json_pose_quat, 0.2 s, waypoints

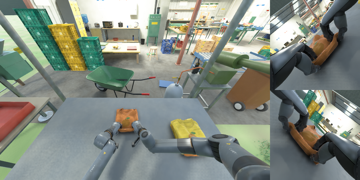R 477 3 23, 26 12 -96, 88 39 29, 11, tips 17 31 124, 24 58 125, 6 60 125, -14 60 121. L 467 130 23, 26 -9 -96, -91 32 -28, 19, tips 17 -28 124, 25 -65 124, 6 -62 125, -14 -62 121. Base. Head 0 42. Camera 133 0 761, 74 0 -67, 0 -100 0
{"right": {"position": [0.477, 0.003, 0.023], "rotation": [0.078, 0.541, 0.829, 0.121], "gripper": 0.011, "thumb": [0.017, 0.031, 0.124], "index": [0.024, 0.058, 0.125], "middle": [0.006, 0.060, 0.125], "ring": [-0.014, 0.060, 0.121]}, "left": {"position": [0.467, 0.130, 0.023], "rotation": [0.080, -0.573, 0.807, -0.114], "gripper": 0.019, "thumb": [0.017, -0.028, 0.124], "index": [0.025, -0.065, 0.124], "middle": [0.006, -0.062, 0.125], "ring": [-0.014, -0.062, 0.121]}, "base": [0.000, 0.000, 0.000], "head": [-0.001, 0.733]}

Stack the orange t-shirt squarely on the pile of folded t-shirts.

{"right": {"position": [0.479, 0.003, 0.022], "rotation": [0.077, 0.541, 0.829, 0.122], "gripper": 0.000, "thumb": [0.017, 0.037, 0.123], "index": [0.023, 0.050, 0.124], "middle": [0.006, 0.054, 0.124], "ring": [-0.013, 0.054, 0.120]}, "left": {"position": [0.470, 0.131, 0.022], "gripper": 0.010, "thumb": [0.017, -0.033, 0.124], "index": [0.025, -0.061, 0.124], "middle": [0.006, -0.056, 0.124], "ring": [-0.014, -0.057, 0.121]}, "base": [-0.001, 0.000, 0.000]}
